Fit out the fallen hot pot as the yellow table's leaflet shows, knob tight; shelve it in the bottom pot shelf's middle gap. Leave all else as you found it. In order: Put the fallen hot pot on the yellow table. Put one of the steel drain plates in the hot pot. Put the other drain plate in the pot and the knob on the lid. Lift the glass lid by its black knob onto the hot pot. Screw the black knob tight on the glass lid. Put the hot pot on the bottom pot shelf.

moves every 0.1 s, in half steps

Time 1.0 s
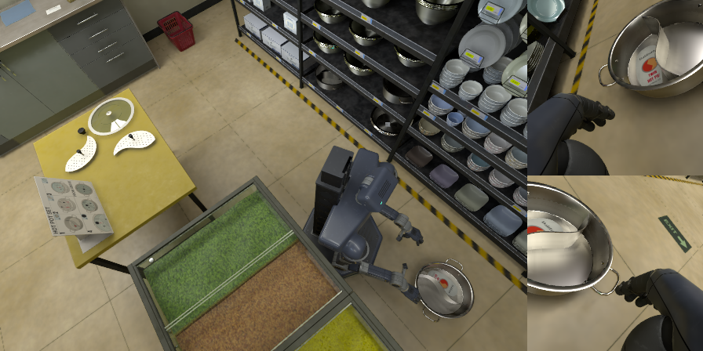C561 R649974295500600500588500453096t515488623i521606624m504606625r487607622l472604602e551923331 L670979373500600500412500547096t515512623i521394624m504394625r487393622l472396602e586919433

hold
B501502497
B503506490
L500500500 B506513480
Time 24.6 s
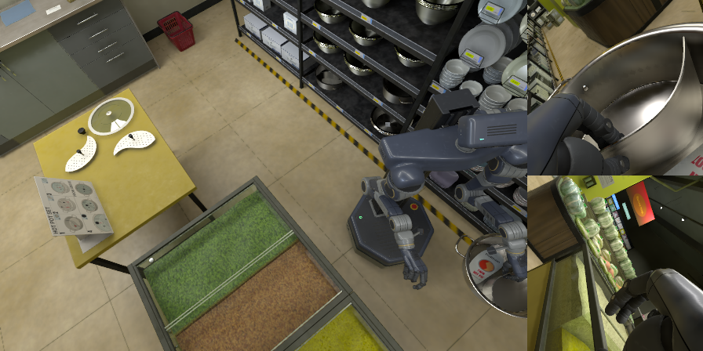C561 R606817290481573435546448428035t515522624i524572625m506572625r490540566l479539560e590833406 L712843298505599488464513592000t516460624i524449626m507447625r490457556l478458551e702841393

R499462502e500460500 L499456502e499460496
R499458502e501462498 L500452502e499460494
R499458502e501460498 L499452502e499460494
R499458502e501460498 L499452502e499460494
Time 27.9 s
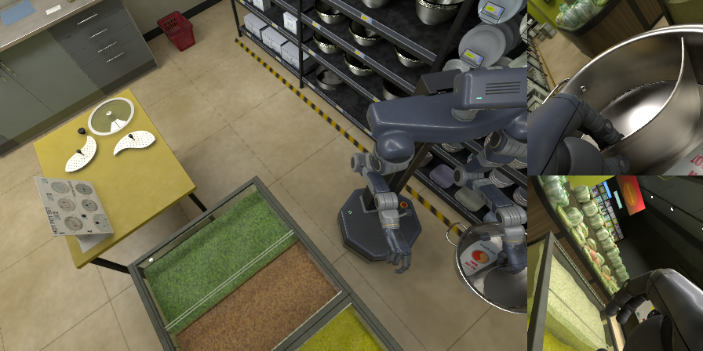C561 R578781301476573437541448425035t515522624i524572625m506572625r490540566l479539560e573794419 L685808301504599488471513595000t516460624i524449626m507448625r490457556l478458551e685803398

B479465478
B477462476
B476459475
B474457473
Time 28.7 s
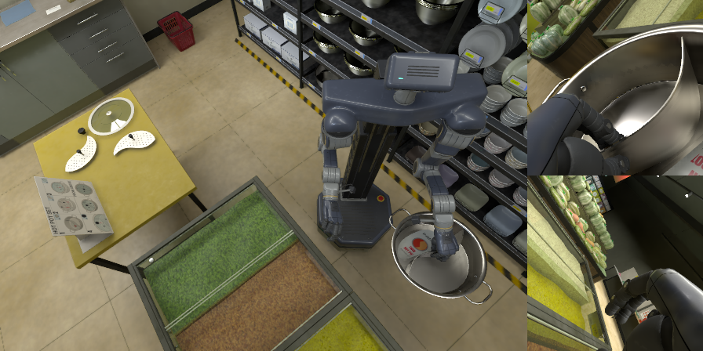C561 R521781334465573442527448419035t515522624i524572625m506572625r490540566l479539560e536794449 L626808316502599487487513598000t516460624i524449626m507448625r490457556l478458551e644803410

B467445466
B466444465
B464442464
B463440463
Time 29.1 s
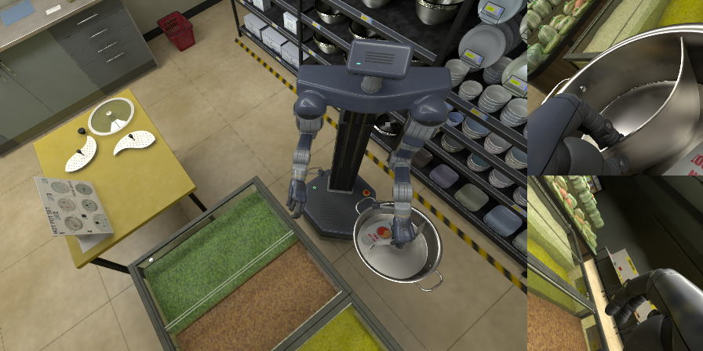C561 R487781359459573446518448416035t515522624i524572625m506572625r490540566l479539560e516794473 L590808330500599487498513599000t516460624i524449626m507448625r490457556l478458551e618803422

B462439462
B462439461
B462438461
B461437461
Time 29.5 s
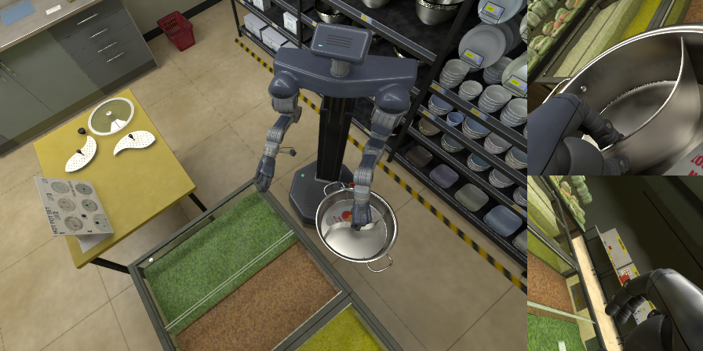C561 R454781392453573451508448415035t515522624i524572625m506572625r490540566l479539560e496794501 L552808351499599487510513599000t516460624i524449626m507448625r490457556l478458551e591803438

B461437460
B461437460
B461436460
B461436460
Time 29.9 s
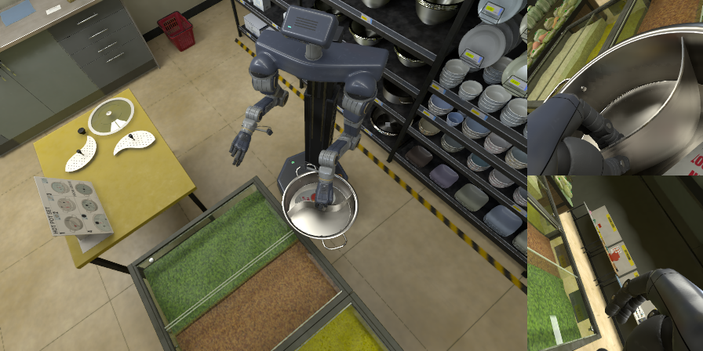C561 R423781429447573457497448414035t515522624i524572625m506572625r490540566l479539560e479794532 L516808376497599487522513597000t516460624i524449626m507448625r490457556l478458551e566803458

B461437461
B461438461
B462439461
B463440462
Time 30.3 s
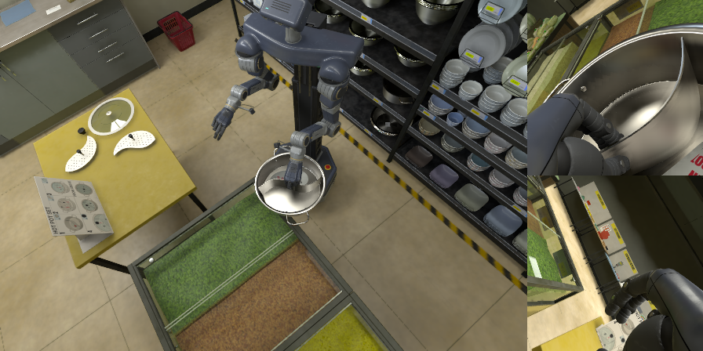C561 R399781469443573464487448415035t515522624i524572625m506572625r490540566l479539560e466794564 L484808405496599488534513593000t516460624i524449626m507448625r490457556l478458551e543803481

B464441463
B464442464
B465443465
B467445466
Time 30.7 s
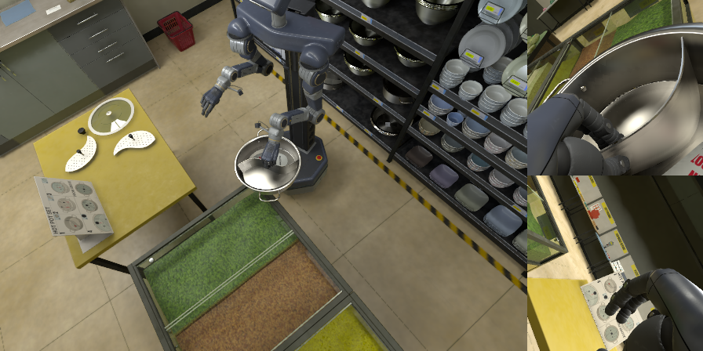C561 R380781508439573470478448417035t515522624i524572625m506572625r490540566l479539560e458794596 L458808435494599488544513589000t516460624i524449626m507448625r490457556l478458551e525803504

B468447467
B469450468
B471452470
R504498501500500500500 B473454472
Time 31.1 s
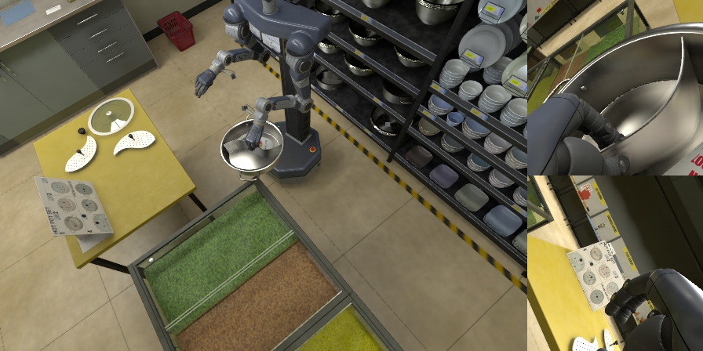C561 R368781543436573476470448420035t515522624i524572625m506572625r490540566l479539560e453794624 L439808463493599489552513584000t516460624i524449626m507448625r490457556l478458551e512803525

B474457473
B476460475
B478463477
B479465479
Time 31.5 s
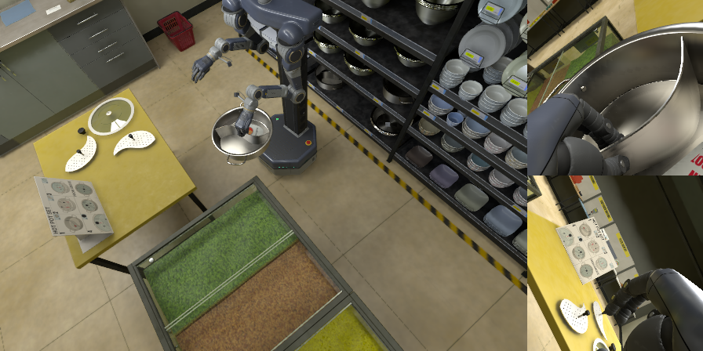C561 R361781571435574481464448422035t515522624i524572625m506572625r490540566l479539560e451794646 L425808487493599489558513580000t516460624i524449626m507448625r490457556l478458551e502803544

B481468480
B483472482
B486475485
B488478487
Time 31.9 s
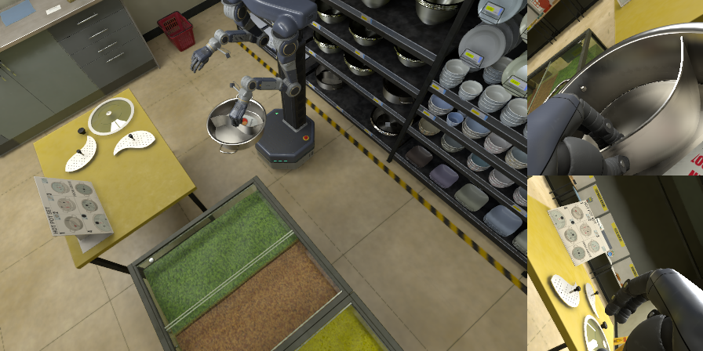C561 R357781591434574484460448424035t515522624i524572625m506572625r490540566l479539560e452794662 L417808503492599490562513577000t516460624i524449626m507448625r490457556l478458551e496803557

B489482489
B491486491
B494489493
B496493495
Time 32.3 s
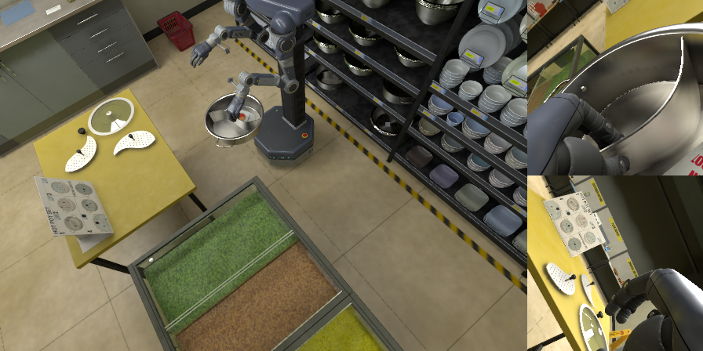C561 R356781601434573486458448425035t515522624i524572625m506572625r490540566l479539560e452794670 L413808512492599490564513575000t516460624i524449626m507448625r490457556l478458551e494803564

B498496498
hold
hold
hold
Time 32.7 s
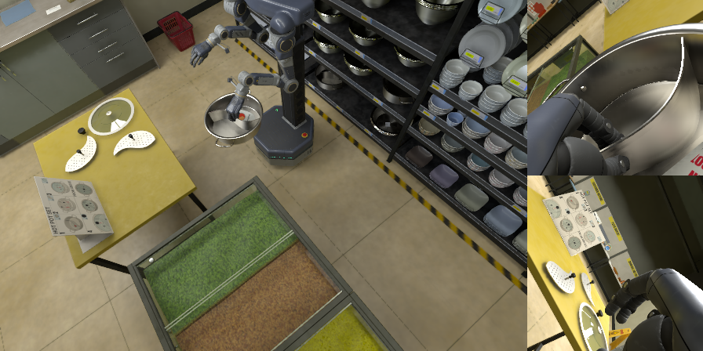C561 R355781602434574487458448425035t515522624i524572625m506572625r490540566l479539560e452794671 L413808512492599490564513575000t516460624i524449626m507448625r490457556l478458551e493803565

hold
hold
hold
hold
hold
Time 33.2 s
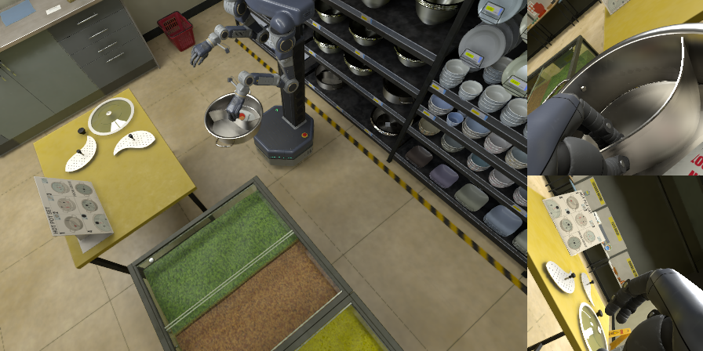C561 R355781602434574486458448425035t515522624i524572625m506572625r490540566l479539560e452794672 L413808512492599490564513575000t516460624i524449626m507448625r490457556l478458551e493803565

B502500500
B506499500
B512499500
B518498500
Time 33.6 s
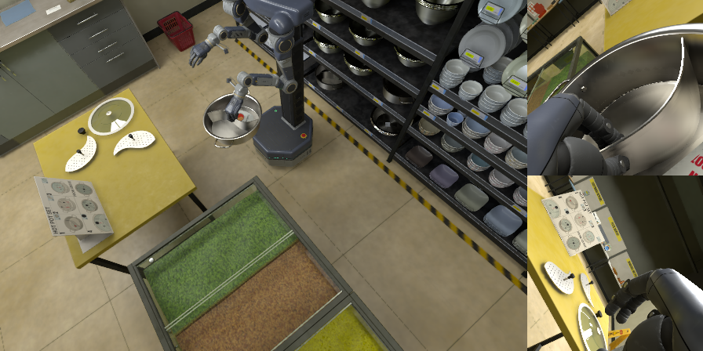C561 R353781600433573486458448425035t515522624i524572625m506572625r490540566l479539560e450794670 L410807511491599490564513575000t516460624i524449626m507448625r490457556l478458551e491803564

B524497500
B529497499
B534496499
B539496499
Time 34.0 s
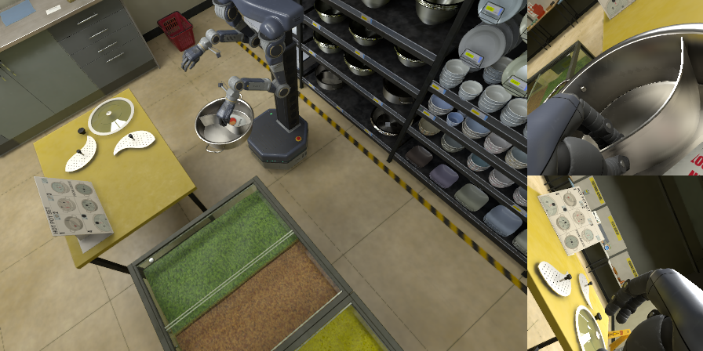C561 R341781593433573487458448425035t515522624i524572625m506572625r490540566l479539560e439794664 L398808503491599490565513575000t516460624i524449626m507448625r490457556l478458551e480803557

Lt508461477i493524487 B544495500
B548495500
B552494499
B556494499
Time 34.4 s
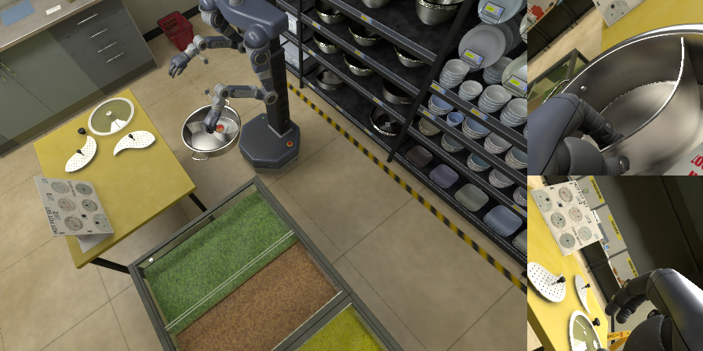C561 R325781584433573487458448426035t515522624i524572625m506572625r490540566l479539560e421794653 L382808494492599490565513575000t515460624i524449626m507448625r490457556l478458551e462803546

B558494499
B561494499
B563493499
B564493499
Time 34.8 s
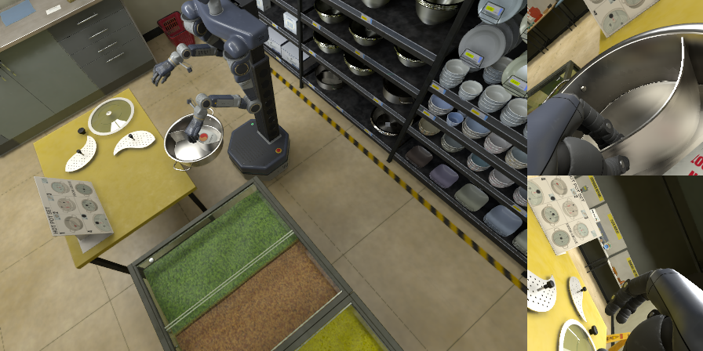C561 R298781568433574487458448426035t515522624i524572625m506572625r490540566l479539560e398794639 L355808478492599490565513575000t515460624i524449626m507448625r490457556l478458551e439803532

B565493499
B566493499
B565493500
B564493500
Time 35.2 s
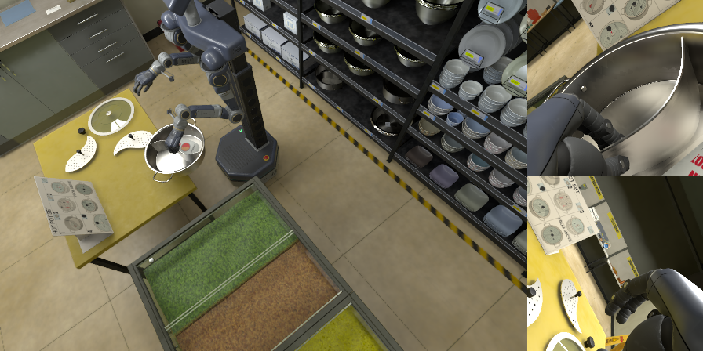C561 R273781553434574487457448426035t515522624i524572625m506572625r490540566l479539560e374794624 L330808463492599490565513575000t515460624i524449626m507448625r490457556l478458551e414803517

B564493499
B562493499
B559493499
B557493499
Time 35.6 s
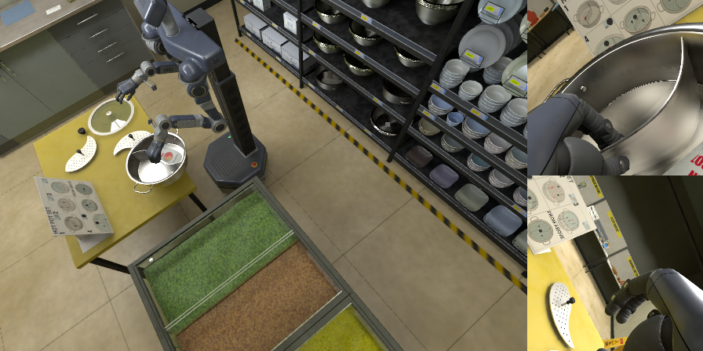C561 R250781540434574487457448426035t515522624i524572625m506572625r490540566l479539560e350794610 L306808449492599490565513575000t515460624i524449626m507448625r490457556l478458551e390803503

B554494499
B550495499
B545495499
B541496500
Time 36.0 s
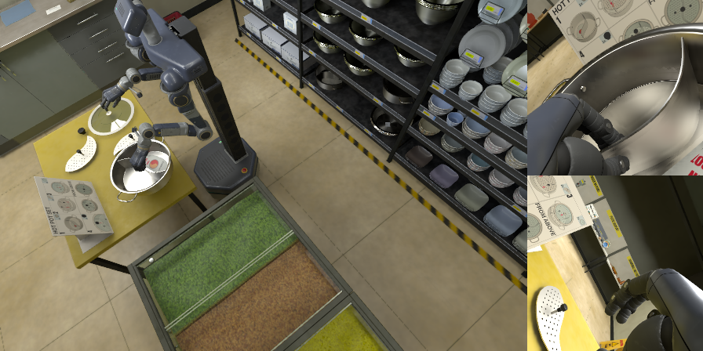C561 R231781529433574488457448426035t515522624i524572625m506572625r490540566l479539560e331794599 L287808439492599490566513574000t515460624i524449626m507448625r490457556l478458551e371803492

B537496500
B532497500
B526497499
B520498499
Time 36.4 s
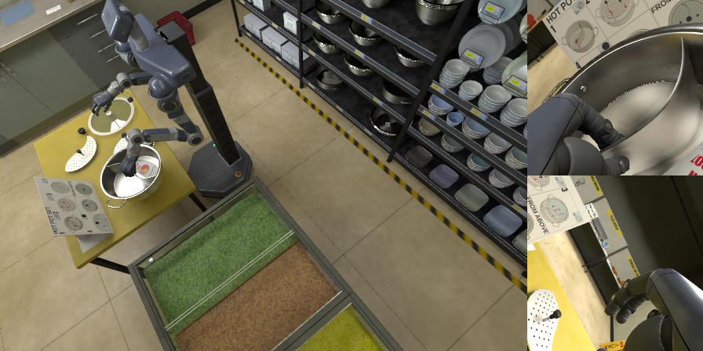C561 R220781522433574488457449426035t515522624i524572625m506572625r490540566l479539560e319794592 L276808432492599490566513574000t515460624i524449626m507448625r490457556l478458551e358803485

B514498500
B509499500
hold
hold
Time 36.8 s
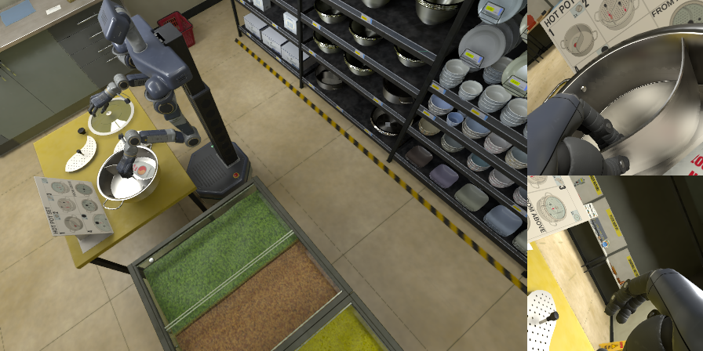C561 R217781521433574488457448426035t515522624i524572625m506572625r490540566l479539560e315794589 L273808431492599490566513574000t515460624i524449626m507448625r490457556l478458551e355803482

hold
hold
hold
R498502499 L501496504500498500500
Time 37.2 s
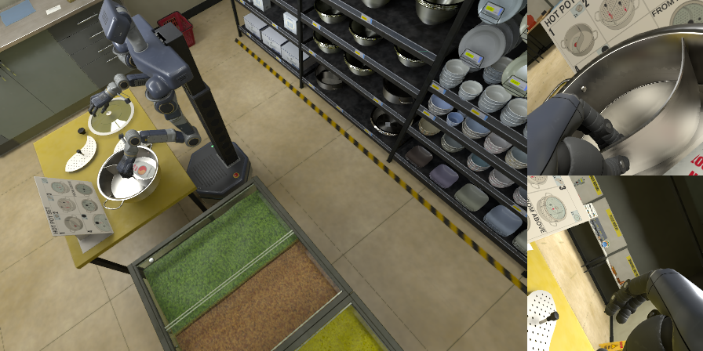C561 R217781521433574488457448426035t515522624i524572625m506572625r490540566l479539560e315794589 L273808431491599490565513574000t515460624i524449626m507448625r490457556l478458551e355803482

R484510492500504494500 L510510516500492500500
R465520482500506485500 L518526533500484500500
R443528471501510479500 L523542544500478500500
R429536464500512475500 L524548546500474500500
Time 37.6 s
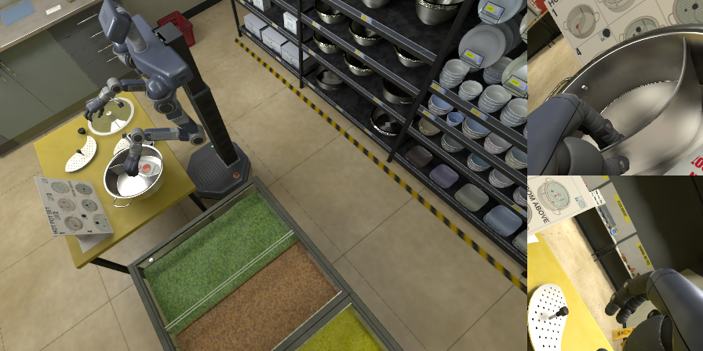C561 R208787516442581492447455428035t515522624i524572625m506572625r490540566l479539560e304800578 L277816438493599489555513582000t515460624i524449626m507448625r490457556l478458551e362802484

R424540459500512473500 L518550533500480500500
R424540461501512473500 L511546518500490500500
R424540461501510473500 L506534509i493524487m498517489
R424540461502510475500 L503518503
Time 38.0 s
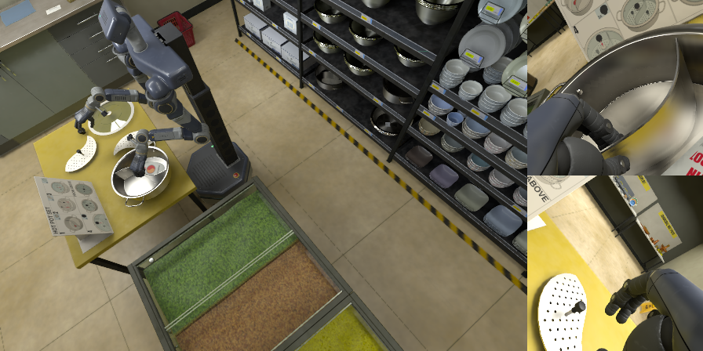C561 R191797507460592497433469433035t515522624i524572625m506572625r490540566l479539560e285803559 L279826441494599489549513586000t516460624i524449626m506448624r490457556l478458551e370801484

R424540461500510475500 L502510501
R424540461500508473500 L502508501
R422540462500508473500 L502504501
R424540461500506473500
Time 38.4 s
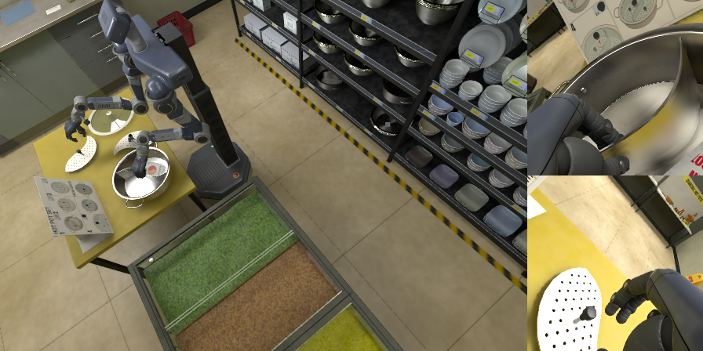C561 R175806497480598499424484437035t515522624i524572625m506572625r490540566l479539560e268797545 L279828441493599489549513586000t515460624i524449626m506448625r490457556l478458551e371800484

R425542463500506473500
R427540465500506475500
R441532471500504482500
R460522481499502488500
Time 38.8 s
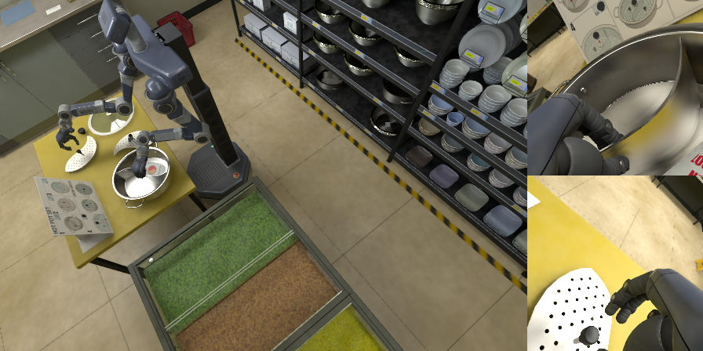C561 R161815490498600500420499440035t515522624i524572625m506572625r490540566l479539560e252786535 L279828441494599489549513586000t515460624i524449626m506448625r490457556l478458551e371800484

R482510492499502494500
hold
R502498501
hold
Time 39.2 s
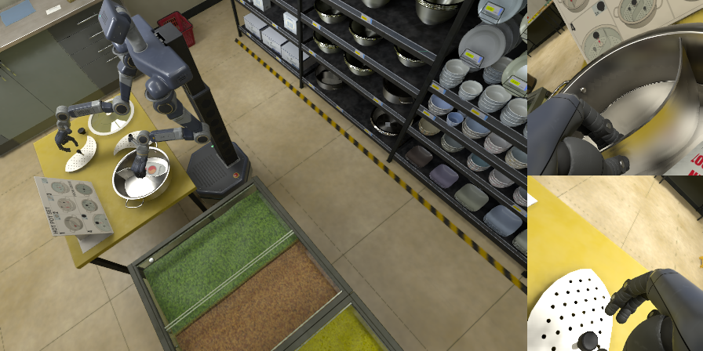C561 R160815489500600500420500440035t515522624i524572625m506572625r490540566l479539560e249784534 L279828441494599489549513586000t515460624i524449626m506448625r490457556l478458551e371800484

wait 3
R504498501
hold
R502498501
Lm499516490
hold
L502494501
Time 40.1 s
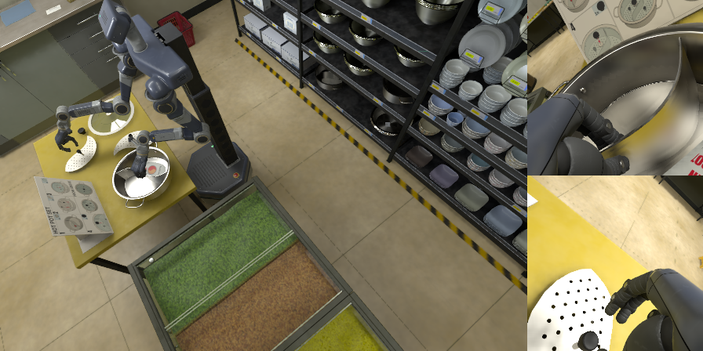C561 R160815489500600500420500440035t515522624i524572625m506572625r490540566l479539560e249784535 L279828441494599489549512586000t515460624i524449626m505448625r490457556l478458551e371800484

hold
hold
hold
L502494501
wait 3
R509522502495500505500 L500500500t505471486i495518491m500511493
